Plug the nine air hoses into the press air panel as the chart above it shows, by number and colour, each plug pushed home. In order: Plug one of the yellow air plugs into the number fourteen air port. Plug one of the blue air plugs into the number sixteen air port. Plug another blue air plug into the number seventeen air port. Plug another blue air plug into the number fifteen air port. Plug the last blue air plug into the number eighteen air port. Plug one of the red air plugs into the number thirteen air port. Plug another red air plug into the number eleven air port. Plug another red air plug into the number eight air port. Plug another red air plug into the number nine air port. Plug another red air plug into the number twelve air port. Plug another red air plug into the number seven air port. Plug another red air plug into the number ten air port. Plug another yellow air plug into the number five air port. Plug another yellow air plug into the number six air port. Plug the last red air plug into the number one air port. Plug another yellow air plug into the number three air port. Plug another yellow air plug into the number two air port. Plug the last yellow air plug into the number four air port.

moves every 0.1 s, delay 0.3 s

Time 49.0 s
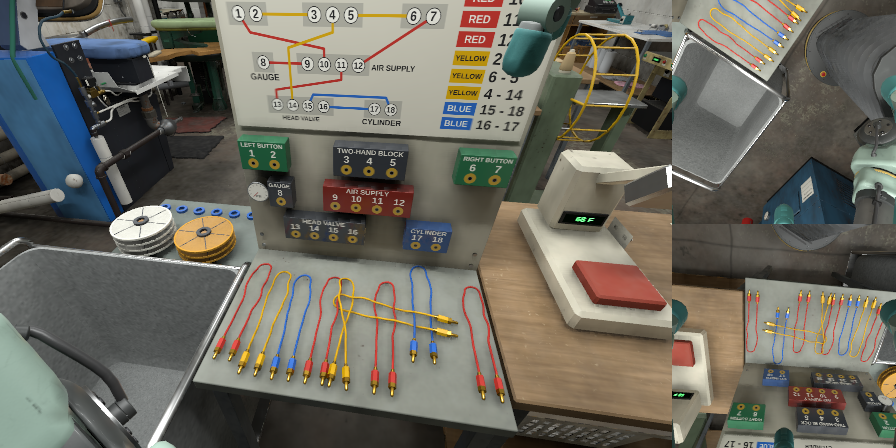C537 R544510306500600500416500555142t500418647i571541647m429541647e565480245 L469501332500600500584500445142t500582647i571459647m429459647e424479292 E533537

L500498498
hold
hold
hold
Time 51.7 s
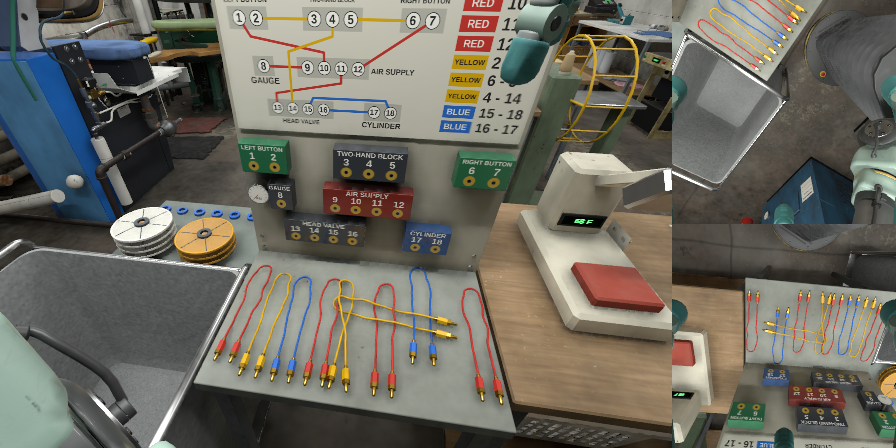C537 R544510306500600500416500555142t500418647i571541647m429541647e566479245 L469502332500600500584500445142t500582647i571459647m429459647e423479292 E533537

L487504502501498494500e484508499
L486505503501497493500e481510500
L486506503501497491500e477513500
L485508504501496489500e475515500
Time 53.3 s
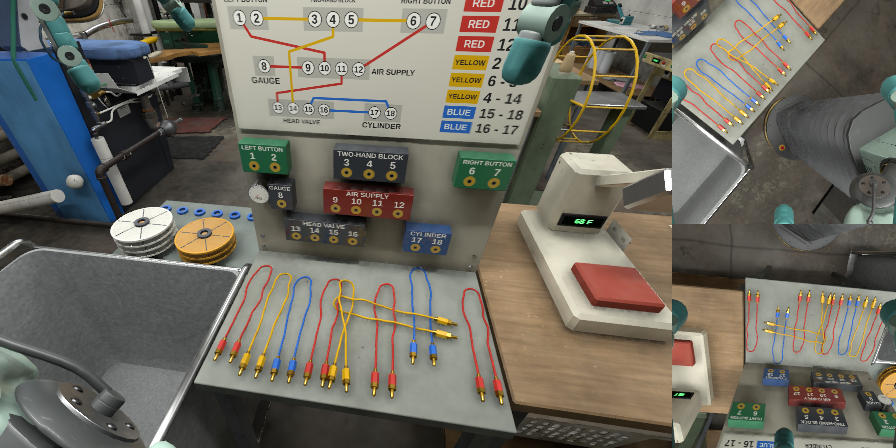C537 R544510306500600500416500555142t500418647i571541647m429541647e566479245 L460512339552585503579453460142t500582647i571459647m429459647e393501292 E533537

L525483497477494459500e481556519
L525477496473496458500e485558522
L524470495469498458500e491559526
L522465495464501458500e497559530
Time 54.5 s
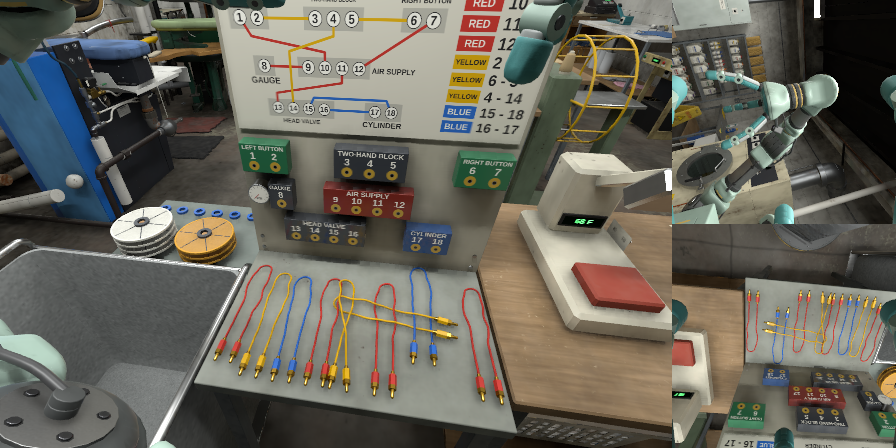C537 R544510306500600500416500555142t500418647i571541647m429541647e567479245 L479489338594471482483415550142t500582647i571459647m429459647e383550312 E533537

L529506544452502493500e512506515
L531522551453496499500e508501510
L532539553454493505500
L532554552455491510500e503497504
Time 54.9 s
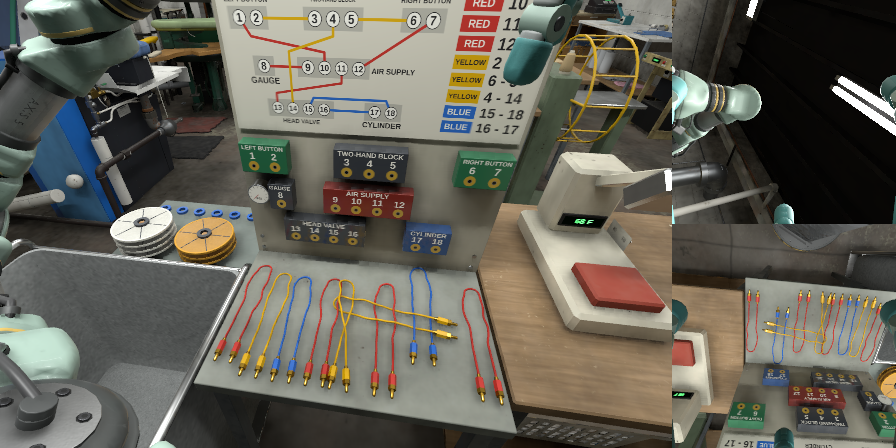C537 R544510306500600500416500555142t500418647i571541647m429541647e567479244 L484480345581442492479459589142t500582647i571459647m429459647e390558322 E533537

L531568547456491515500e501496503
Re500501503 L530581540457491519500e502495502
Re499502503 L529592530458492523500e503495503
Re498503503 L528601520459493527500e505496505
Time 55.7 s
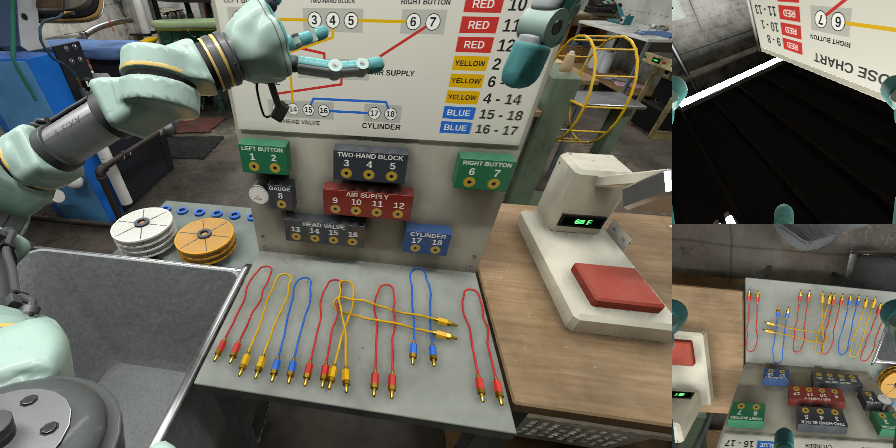C537 R544511306500600500416500555142t500418647i571541647m429541647e567479245 L503516374586481548462540584142t500582647i571459647m429459647e393557325 E533537

L523599475476504537500e531497524
L517593470479506537500e533496524
Re497501502 L509585467483508538500e532494523
L501577465485509537500e533493521
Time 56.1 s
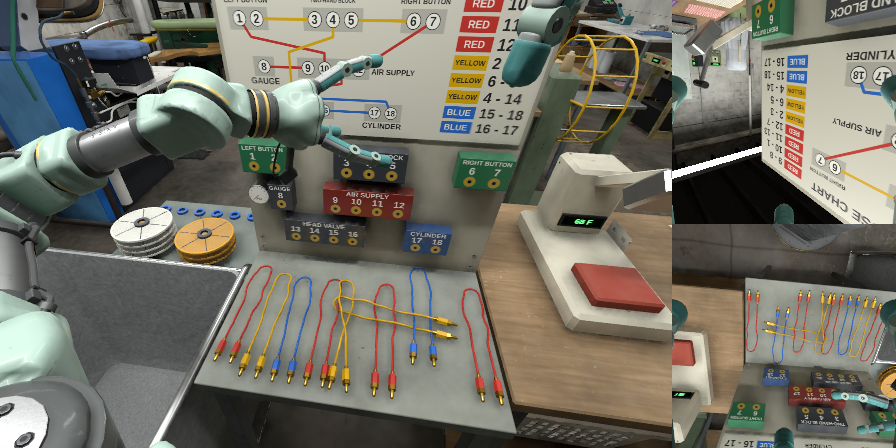C537 R544511306500600500416500555142t500418647i571541647m429541647e567479245 L512551374584527548446551567142t500582647i571459647m429459647e398557329 E533537

L494568465488509537500e530490519
L488559466490509536500e530490518
L483550468492510534500e531489516
L480542471494510533500e527487514
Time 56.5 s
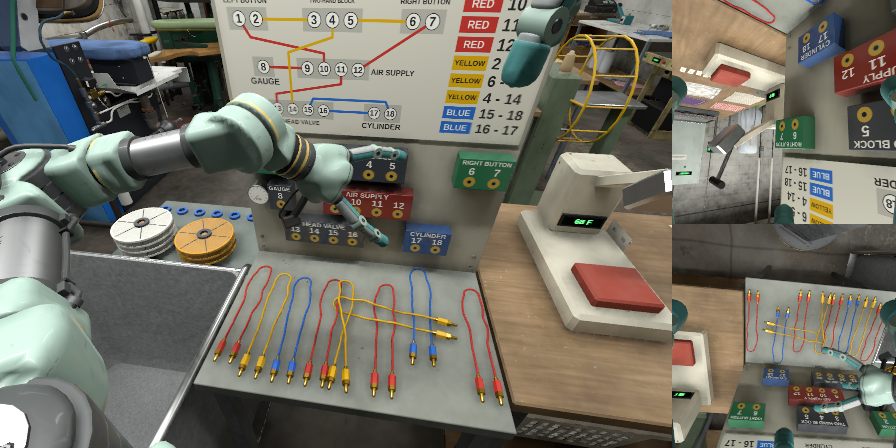C537 R544511306500600500416500555142t500418647i571541647m429541647e567479244 L515580365568566533432540561142t500582647i571459647m429459647e407556336 E533537

L478535475495510531500
L476529478496510529500
L476523482497509526500
L476517484497509524500
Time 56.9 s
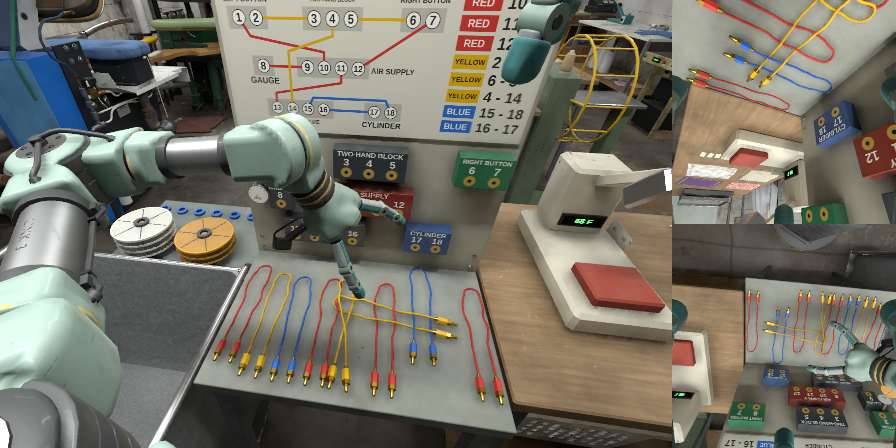C537 R544510306500600500416500555142t500418647i571541647m429541647e566479244 L510598355542588520427520566142t500582647i571459647m429459647e416552341 E533537

L478514487498508521500
L479510489499507519500
L482507491499507516500
L485504493500506514500
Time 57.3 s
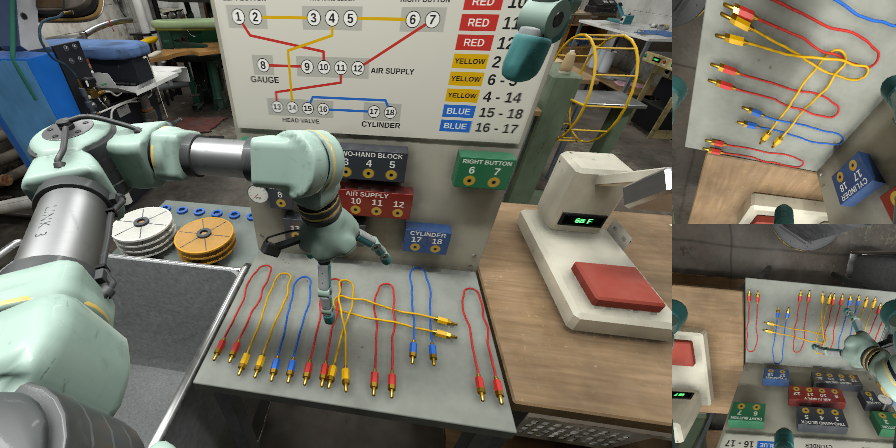C537 R544510306500600500416500555142t500418647i571541647m429541647e566479244 L502607349517598513431502572142t500582647i571459647m429459647e422549344 E533537

L488502495500505511500
L491501496500503509500
L493500497500502506500
hold
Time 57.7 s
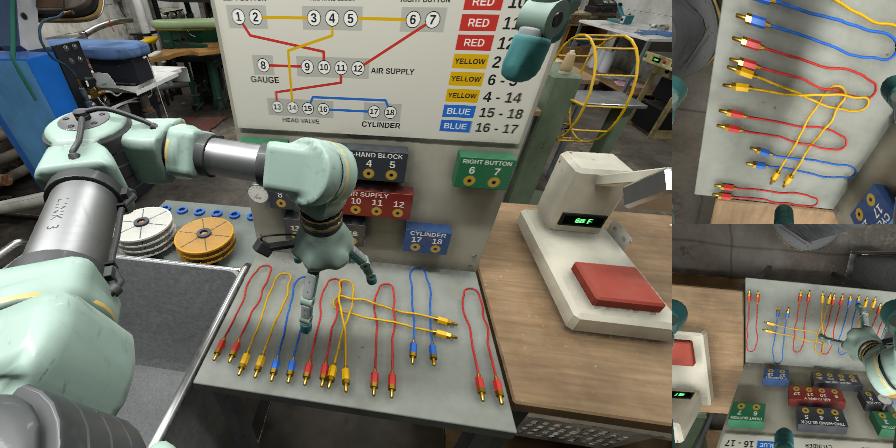C537 R543510306500600500416500555142t500418647i571541647m429541647e566479244 L495610346500599511437491578142t500582647i571459647m429459647e426546345 E533537

hold
L500499498
hold
hold
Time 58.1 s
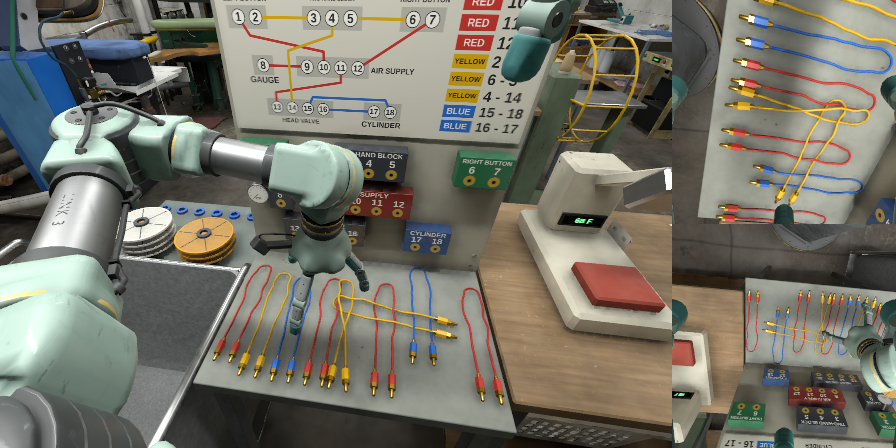C537 R543510306500600500416500555142t500418647i571541647m429541647e566479244 L492610346492599511441486579142t500582647i571459647m429459647e428545345 E533537

hold
hold
L501497497
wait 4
R515507503503496507500t500508500i493496500m507496500 Lt500492500i493504500m507504500
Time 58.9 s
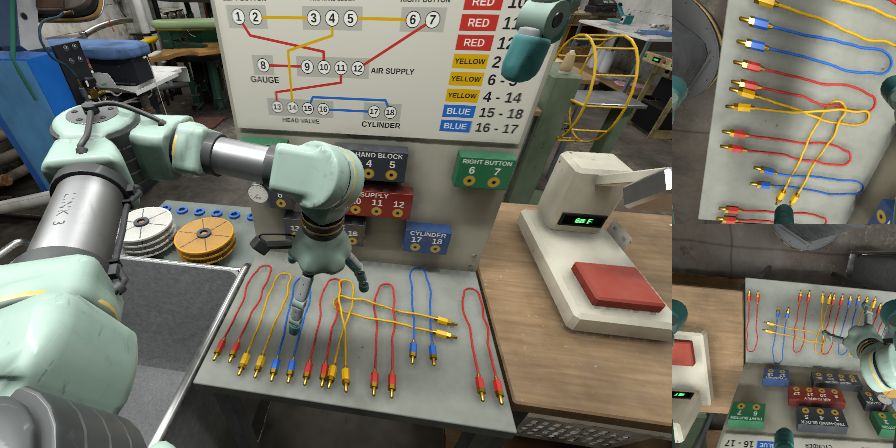C537 R543510306500600500416500555142t500418647i571541647m429541647e566479244 L492610345492599511441486579142t500582647i571459647m429459647e428545346 E533537

R531514508505492514500t500512500i490494500m510494500 Lt500488500i490506500m510506500
R545523512508489521500t500511500i491495500m509495500 Lt500489500i490506500m510506500
R551529514510488525500t500508499i491495499m509495499 Lt500492500i491505500m509505500
R551534514513487528500t500506500i491495500m509495500 Lt500494500i490505500m510505500
R547538513516487531500t500505500i491495500m509495500 Lt500495500i490505500m510505500
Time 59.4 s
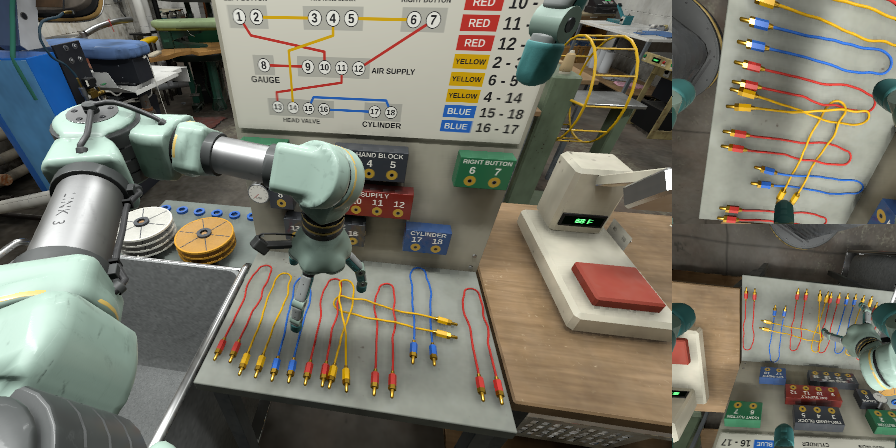C537 R546511307495600502415495552132t500426647i564537647m436537647e572480244 L493610345492599511441486579133t500574647i564463647m436463647e429545346 E533537

R542541510520488533500t500506500i490494500m510494500 Lt500495500i491506500m509506500
R537543507524490535500t500507500i490494500m510494500 Lt500493500i491506500m509506500
R534544504529492537500t500508500i490494500m510494500 Lt500492500i490506500m510506500
R531544500533495538500t500508500i490494500m510494500 Lt500492500i490506500m510506500
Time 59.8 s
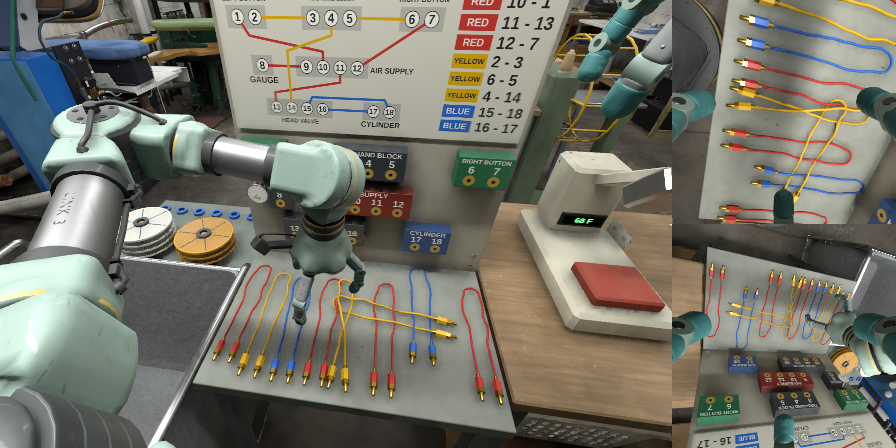C537 R560521312467594510414466538109t500435647i553531647m447531647e597493243 L492610345492599511441486579108t500565647i552469647m448469647e428545346 E533537

R528541496538500537500t500508500i490494500m510494500 Lt500492500i490506500m510506500
R525538493540505534500t500508500i490494500m510494500 Lt500492500i489506500m511506500
R524536491542513528500t500508500i489494500m511494500 Lt500492500i489506500m511506500
R523535490541520522500t500512500i489494500m511494500 Lt500489500i489506500m511506500
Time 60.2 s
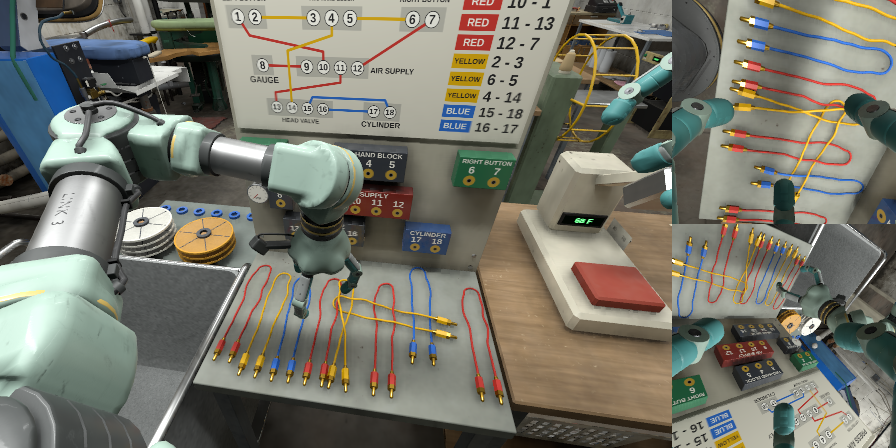C537 R570534315434570528431429515083t500445647i541523647m459523647e624519234 L492610345492599511441486579084t500555647i541477647m459477647e427545345 E533537

R525538490536528513500t500512500i489494500m511494500 Lt500488500i489506500m511506500
R526540490529532505500t500512500i490494500m510494500 Lt500487500i493504500m507504500
R522534491519528499500t500512500i495497500m505497500 Lt500487499i495503499m505503499
R515526493510521496500t500513500i497498500m503498500 L499499499t500487499i496502499m504502499
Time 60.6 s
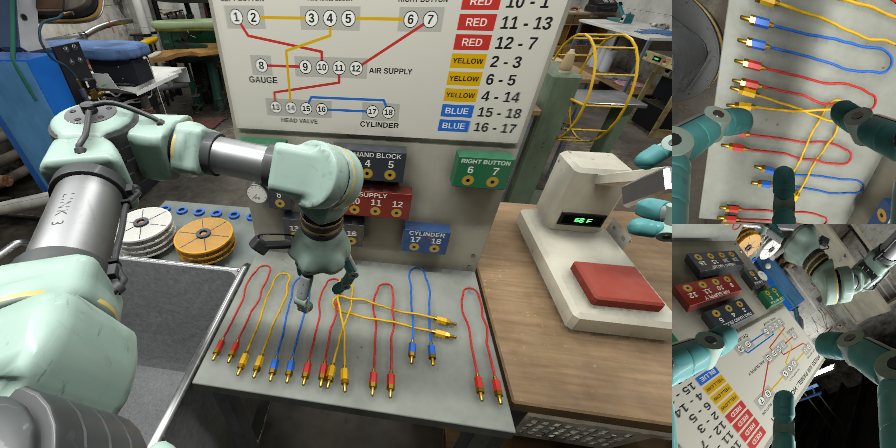C537 R577545315421527556458411484057t500456647i528516647m472516647e637551216 L492610345492599511441486579057t500544647i528484647m472484647e427545345 E533537

R509518495504514495500t500503499i495497498m505497498 Lt500497499i494503498m506503498
R506515497500510495500t500510495i484491492m516491492 Lt500490496i483510492m517510492
R506514497499509495500t500503499i496498498m504498498 Lt500497500i500501500m500501500
R505514497499508495500t500511497i491495495m509495495 Lt500490497i491505496m509505496
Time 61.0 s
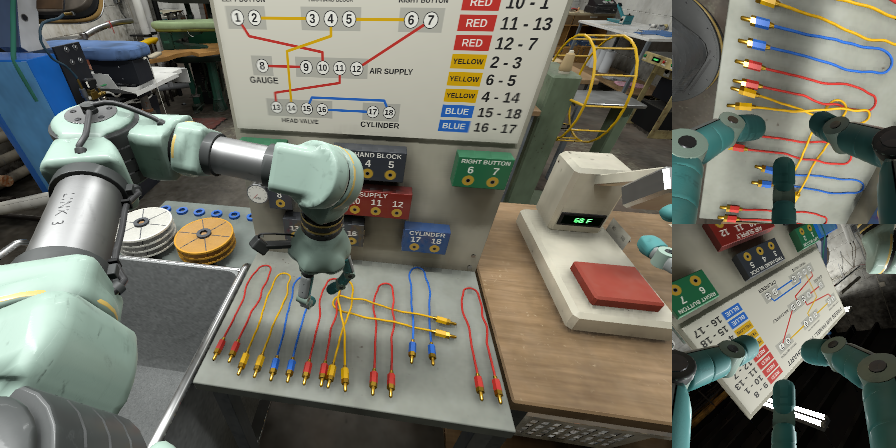C537 R585556313441508581454415475033t500473647i520511647m480511647e639563199 L492610345492599511441486579034t500527646i520488647m480488647e427545346 E533537

R505514496499508495500t500515494i486492491m514492491 Lt500502502i508495504m492495504
R503513496499507495500t500496502i506504503m494504503 Lt500499500i500500501m500500501
R504513496499508495500t500492505i512508507m488508507 Lt500503502i508496503m492496503
R506518494497508493500i512508506m488508506
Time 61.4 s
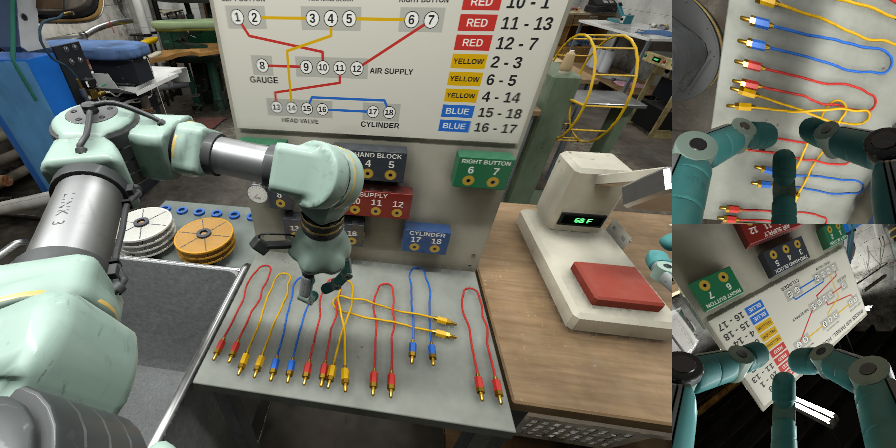C537 R587561312451510586447417480013t500480644i510506643m490506643e639557194 L492610345492599511441486579016t500520645i512493644m488493644e427545346 E533537

R509526492494510491500e489443510
R513533490490511488500e488450511
R513536488488512486500e489459512
R514538488487512485500e493475510
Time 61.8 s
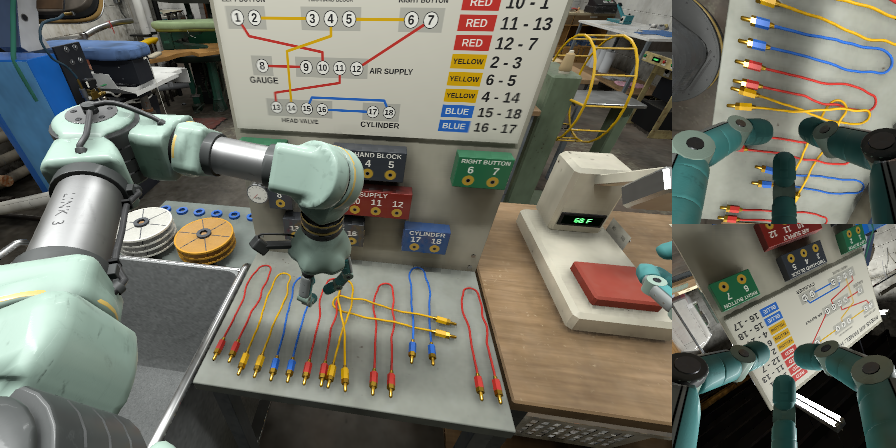C537 R589566312458513590442420485023t500479647i516510646m484510646e637541195 L492610345492599511441486579024t500521646i517491646m483491646e427545346 E533537

R513539485486510484500e496488507
R512539483483507484500e499496504
R511539481481505484500e500498503
R509538480480504485500e500499506
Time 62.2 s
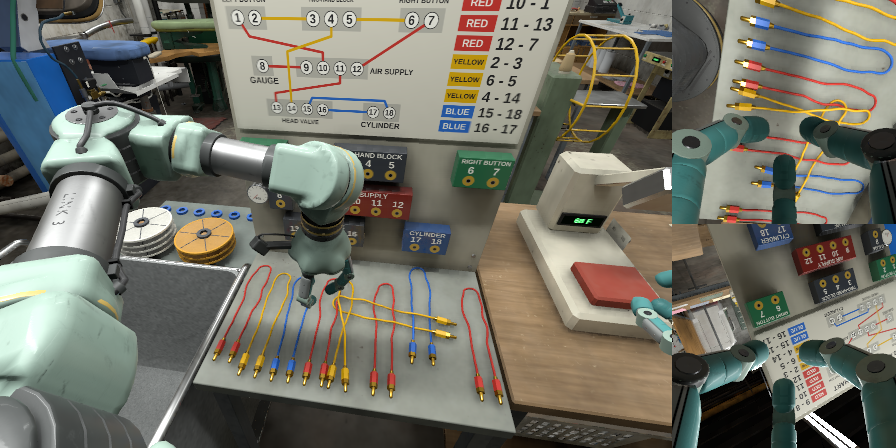C537 R592575309469525592433426497027t500478647i519511647m481511647e634528197 L492610345492599511441486579027t500522646i519490646m481490646e427545346 E533537

R509539478479503485500e500498508
R509540474476501484500e499495510
R510540469473500484500e498493511
R511540466471498483500e497491514
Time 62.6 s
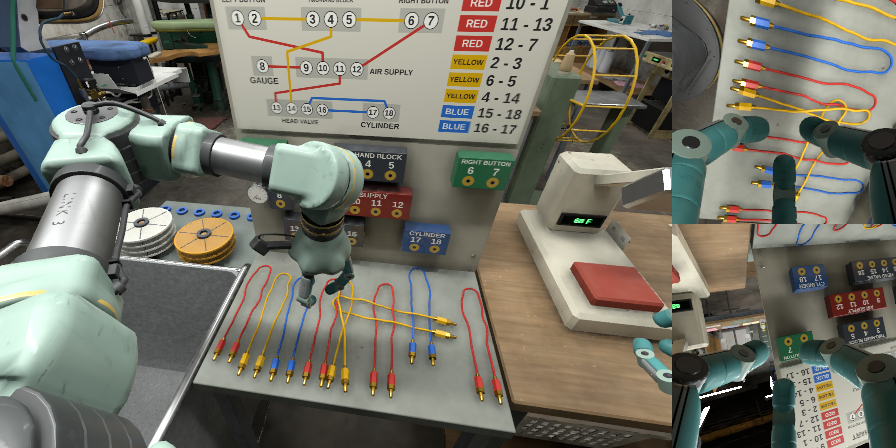C537 R597589304484547587421441517027t500478647i519511647m481511647e634528197 L492610345492599511441486579027t500522646i519490646m481490646e427545346 E533537

R513538461467497483500e495487518
R515535456463495483500e493483522
R516527453461494484500e491480524
R516518452461492486500e490479524
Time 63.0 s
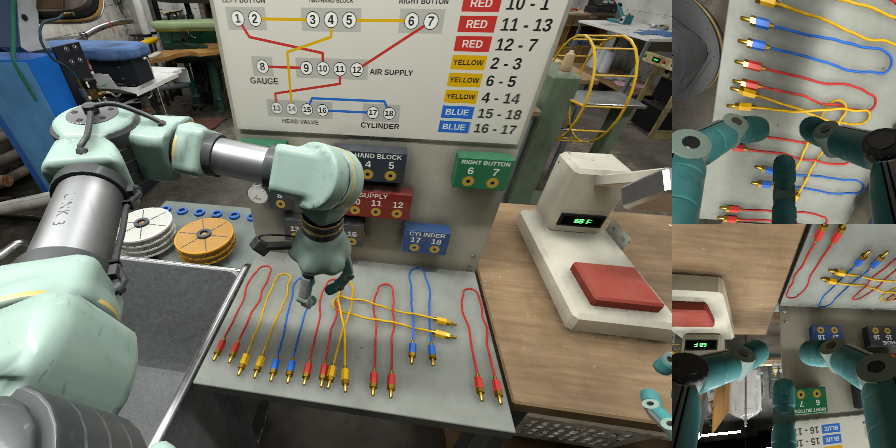C537 R601601297493566575414458529027t500478647i519511647m481511647e634527199 L492611345492599511441486579027t500522646i519490646m481490646e427545346 E533537

R515508456463492489500e491481522
R514499460465492491500e492486520
R514492466468493493500e493489519
R513487470471493494500e494491518
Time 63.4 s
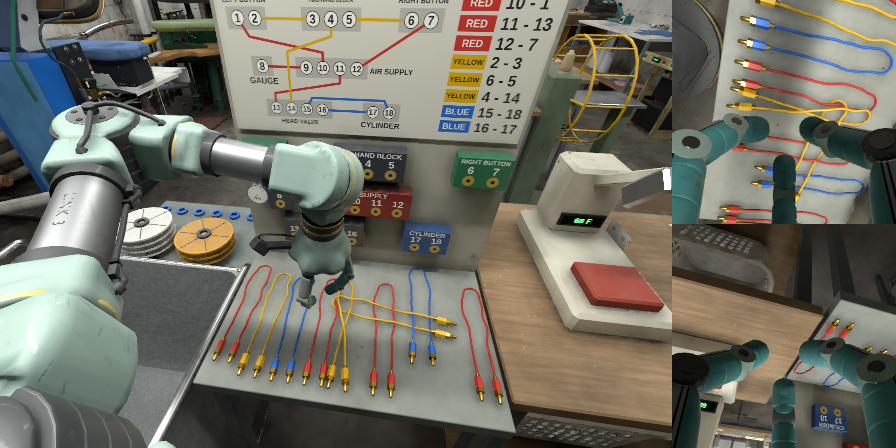C537 R607613282505591541407490535027t500478647i519511647m481511647e632522204 L492610345492599511441486579027t500522646i519490646m481490646e427545346 E533537

R510486479478495496500e495492515
R506490487
hold
R500498497
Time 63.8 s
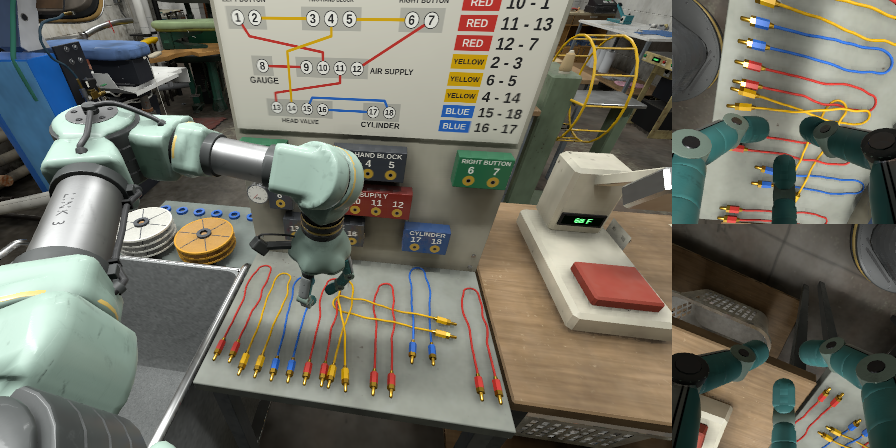C537 R611613269511599508404509527027t500478647i519511647m481511647e630518209 L492610345492599511441486579027t500522646i519490646m481490646e427545346 E533537

hold
hold
hold
hold
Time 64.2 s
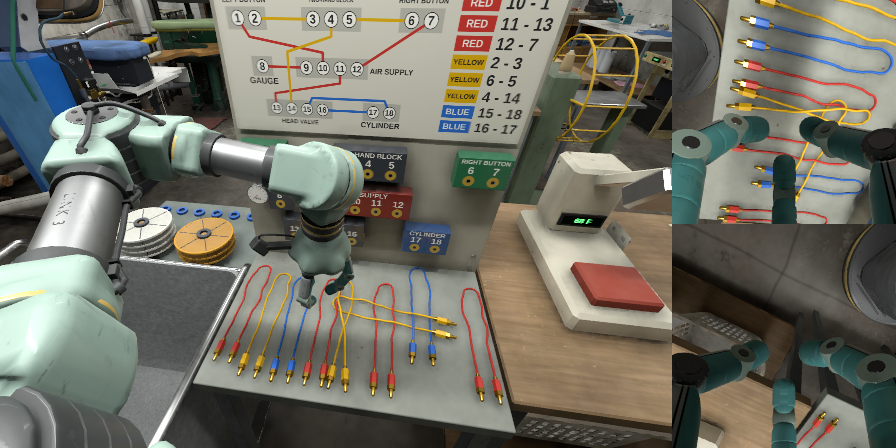C537 R613611266513599497404513523027t500478647i519511647m481511647e629517211 L492610345492599511441486579027t500522646i519490646m481490646e427545346 E533537

R499498499 L499499500
R499497498
hold
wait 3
B501500502
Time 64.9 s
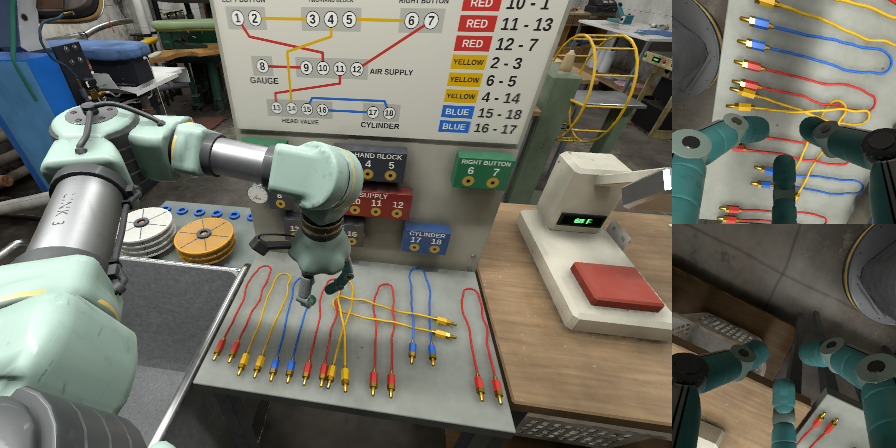C537 R613610266513599497404513523027t500478647i519511647m481511647e629517211 L492610345492599511441486579027t500522646i519490646m481490646e427545346 E533537

B504502511
B510506526
B517510543
B522514558
B526516569
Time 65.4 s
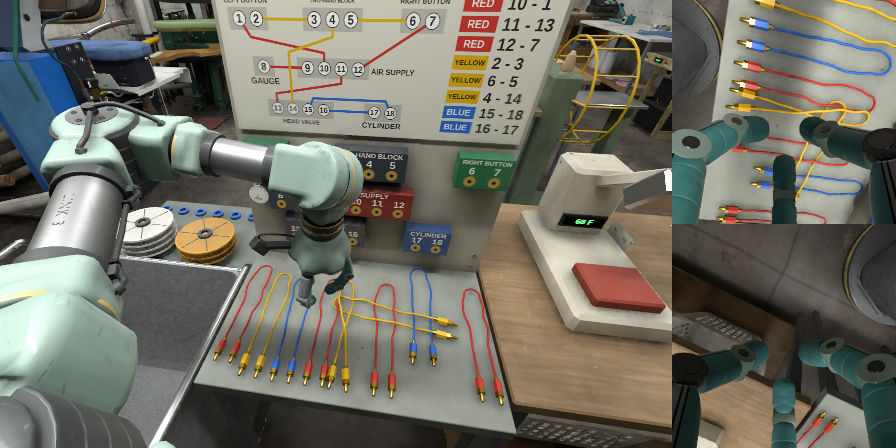C537 R613610266513599497404513523027t500478647i519511647m481511647e629517211 L492610346492599511441486579027t500522646i519490646m481490646e427545346 E533537

L497500502 B528518575
B529518576
B527518573
B524515565
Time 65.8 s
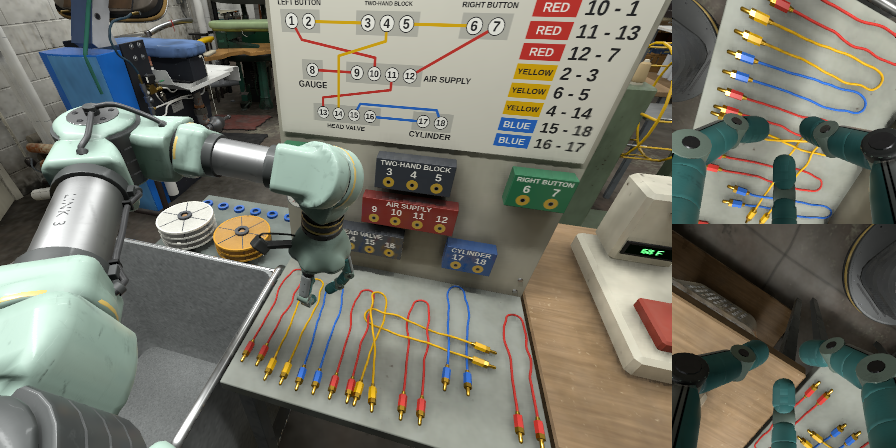C537 R613610267513599497404513523027t500478647i519511647m481511647e628517212 L492611346491599511441486579027t500522646i519490646m481490646e427545347 E533537

B520512553
B515509538
B508505521
hold
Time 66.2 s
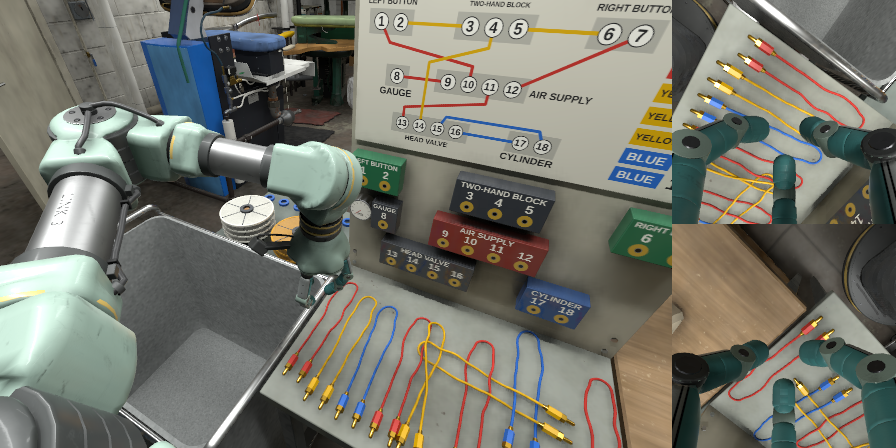C537 R613610265513599497404513523027t500478647i519511647m481511647e629516209 L492611345492599511441486579027t500522646i519490646m481490646e427545344 E533537

hold
hold
hold
hold
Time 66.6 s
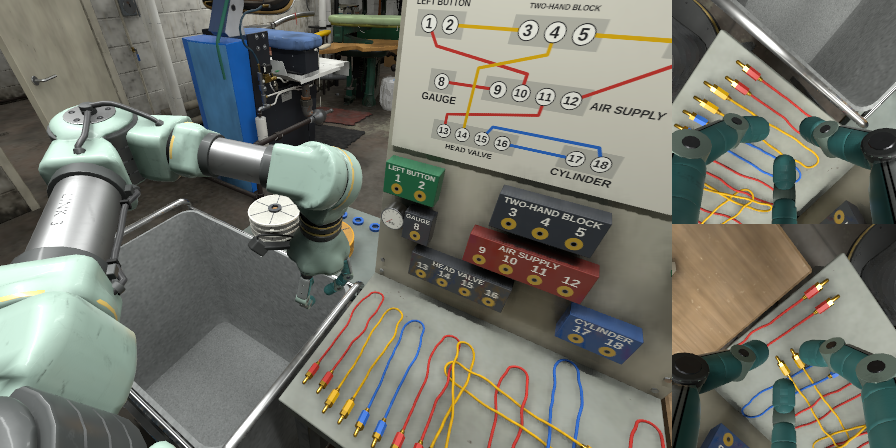C537 R613610265513599497404514523027t500478647i519511647m481511647e629516209 L492611344492599511441486579027t500522646i519490646m481490646e427545344 E533537

hold
R499499501
hold
hold
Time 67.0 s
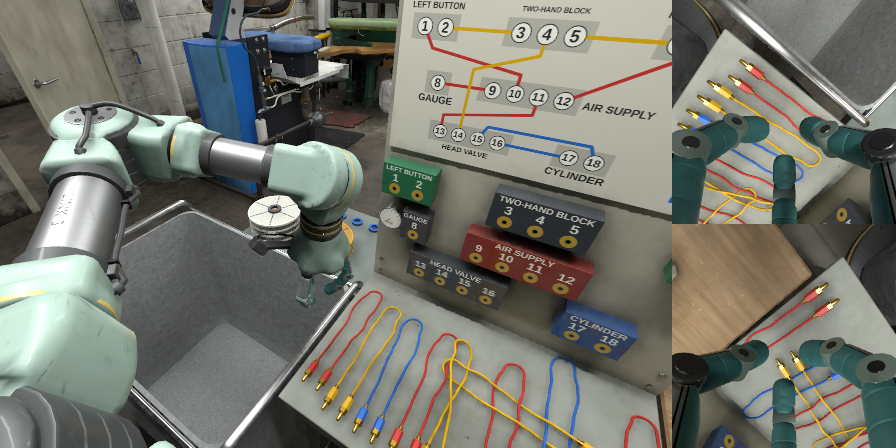C537 R613610266513599497404513523027t500478647i519511647m481511647e629517212 L492610346492599511441486579027t500522646i519490646m481490646e427545346 E533537

hold
hold
hold
hold
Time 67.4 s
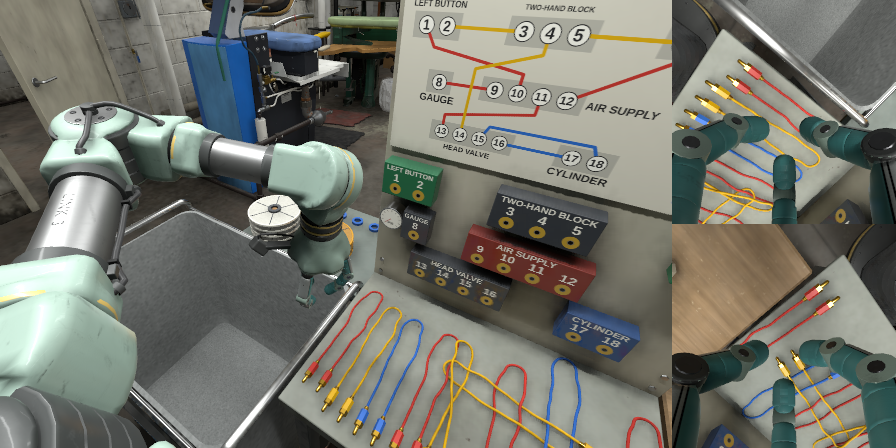C537 R613610265513599497404513523027t500478647i519511647m481511647e629517210 L492611345492599511441486579027t500522646i519490646m481490646e427545345 E533537

E497500
E478502
E448505
E414508
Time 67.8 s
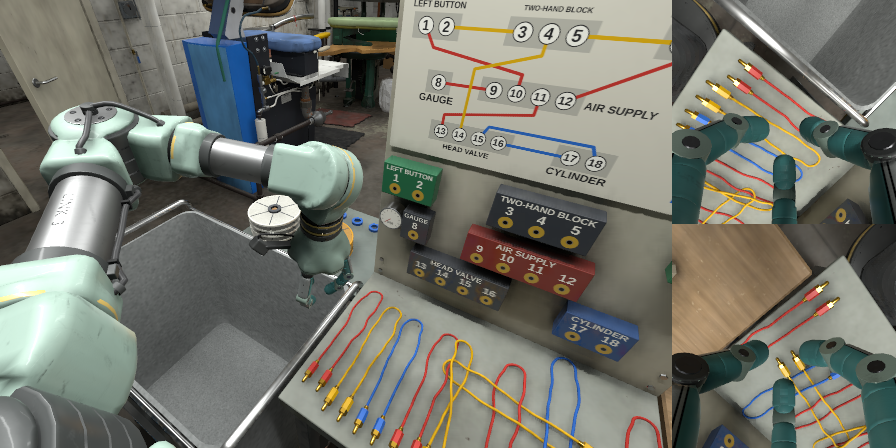C537 R613610266513599497404513523027t500478647i519511647m481511647e629517211 L492610346492599511441486579027t500522646i519490646m481490646e427545346 E533537

E392509
E391509
E412508
hold
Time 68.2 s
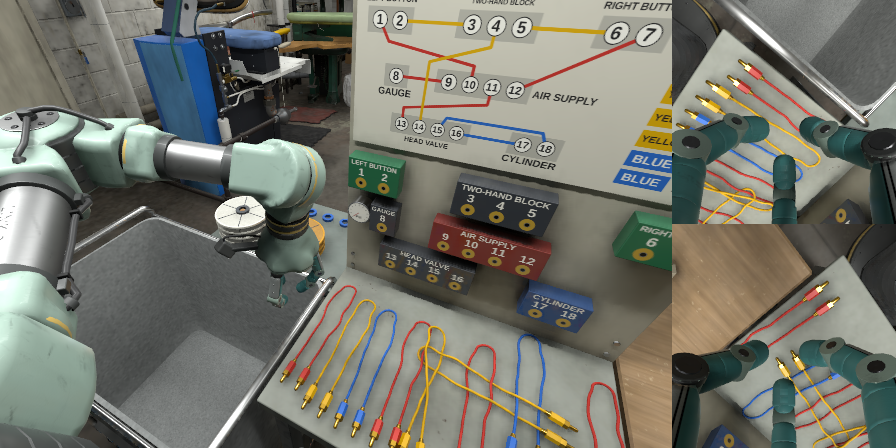C538 R606610282513599499401513508027t500478647i519511647m481511647e630516230 L474610343490599510430486570027t500522646i519490646m481490646e410545333 E524538

hold
hold
hold
hold
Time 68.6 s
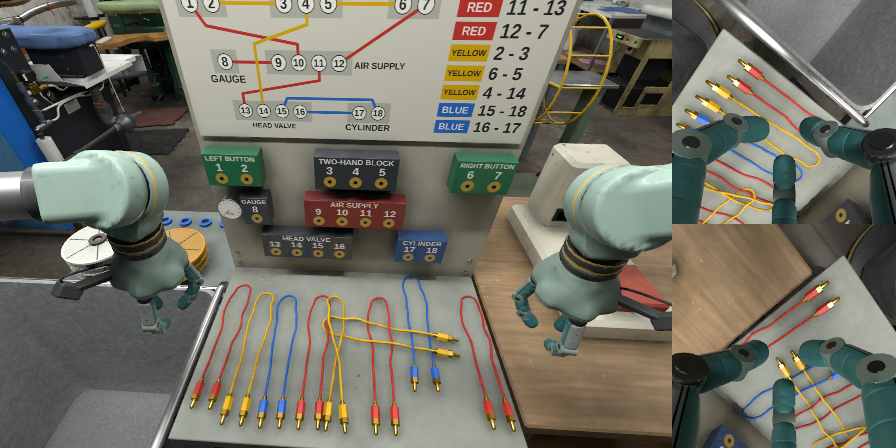C540 R577609319513599504406513470027t500478647i519511647m481511647e619515280 L432609325487599505408486537027t500522646i519490646m481490646e376544291 E502540

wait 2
R487501507500507496500e479500522
R472505517499514491500e458502543
R455518530499522486500e433515568
R444534540499526483500e419536579
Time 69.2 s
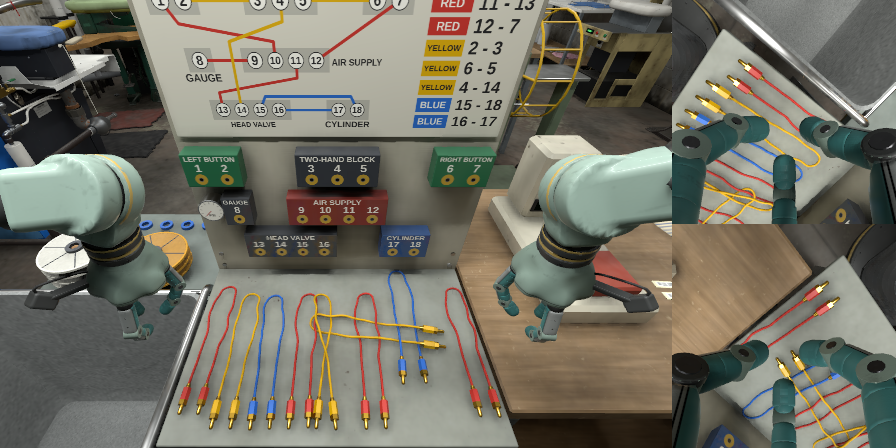C540 R574609321513599505406513467027t500478647i519511647m481511647e617515284 L429609322487599505407486535027t500522646i519490646m481490646e375544287 E500540

R441552545500526482500e418562578
R445566546502524483500e419578568
R453576543503521485500e425586553
R461579539503518487500e430587538
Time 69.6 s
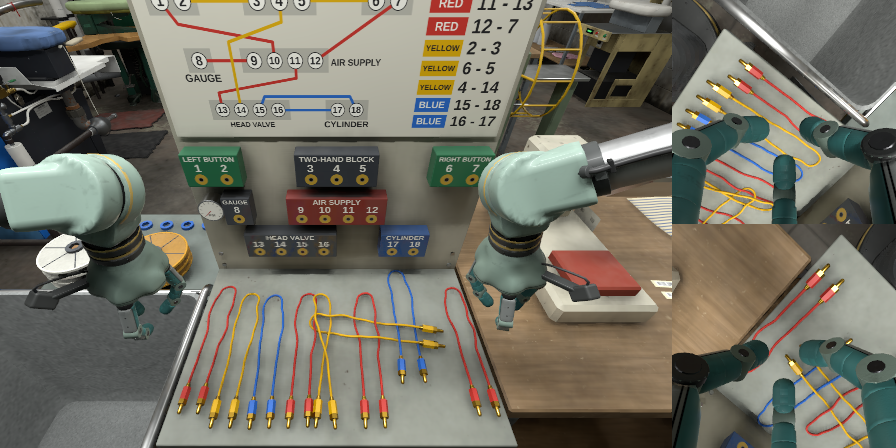C540 R564613329525597500404524484027t500478647i519511647m481511647e602518300 L429609323487599505407486535027t500522646i519490646m481490646e374544288 E500540

R470573533503514490500e438579525
R478561526503510492500e448567514
R487540517503506495500e464543507
R494521509e480525503
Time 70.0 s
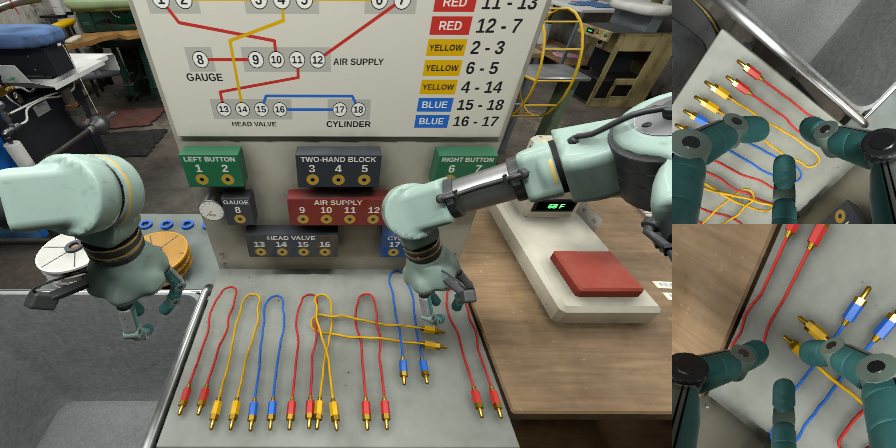C540 R549634342540591493409541507027t500478647i519511647m481511647e578541318 L429609322487599505407486535027t500522646i519490646m481490646e375544287 E500540

hold
R501501500
hold
hold
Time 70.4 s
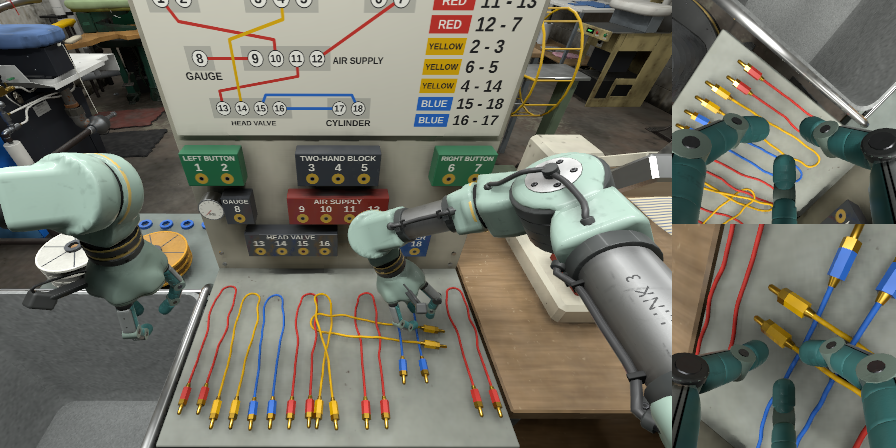C540 R543649349546588490413547516027t500478647i519511647m481511647e565557322 L429609322487599505407486535027t500522646i519490646m481490646e375543287 E500540

hold
hold
hold
R502499499
